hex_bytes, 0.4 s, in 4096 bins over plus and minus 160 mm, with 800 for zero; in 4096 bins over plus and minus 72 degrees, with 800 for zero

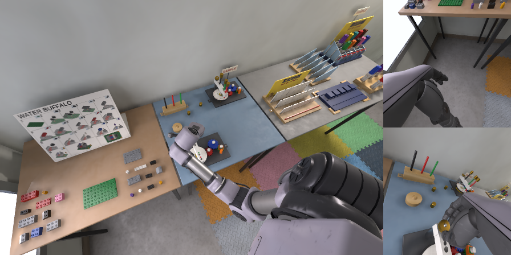R 4 736 370, 0 100 0, 33 0 95, 17, tips 9 30 123, 22 64 125, 5 61 124, -11 40 61, -27 38 55. L -108 804 -346, 54 84 2, 78 -49 -38, 96, tips 15 12 123, 26 -105 124, 5 -106 125, -16 -106 122, -40 -102 103. Base. Head -53 60. Camera 855, 0 87 50, 100 0 0

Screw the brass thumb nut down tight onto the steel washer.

8058017FF801805879F5682275385C7FF86C82F80085A8327FE8187C97FE8107DB800800800800800800000800800800800800800800800800800800800800800800800800800800800
